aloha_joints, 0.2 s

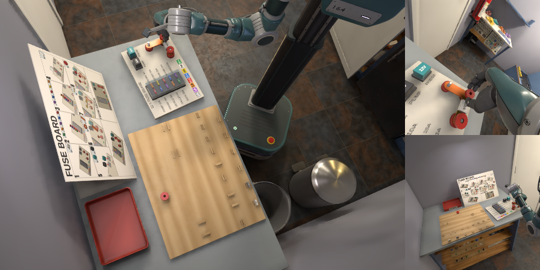R joints -3 0 59 115 -34 -101 67, 146 -529 65, 0 -1 -100, -72 -70 1, 20, tips 14 29 124, 24 64 125, 6 65 125, -10 42 56, -22 41 51. Torso joints 872. Base. Camera 796 -244 1045, -32 -2 -95, -31 95 8
[-0.059, 0.009, 1.034, 1.999, -0.588, -1.764, 1.166, 0.21, 0.014, 0.029, 0.124, 0.024, 0.064, 0.125, 0.006, 0.065, 0.125, -0.010, 0.042, 0.056, -0.022, 0.041, 0.051, 0.872, 0.000, 0.000, 0.000]

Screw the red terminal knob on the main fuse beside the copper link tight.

[0.036, 0.026, 1.056, 1.934, -0.712, -1.846, 1.248, 0.06, 0.017, 0.042, 0.121, 0.023, 0.058, 0.123, 0.006, 0.059, 0.123, -0.011, 0.042, 0.056, -0.021, 0.040, 0.052, 0.871, 0.000, 0.000, 0.000]
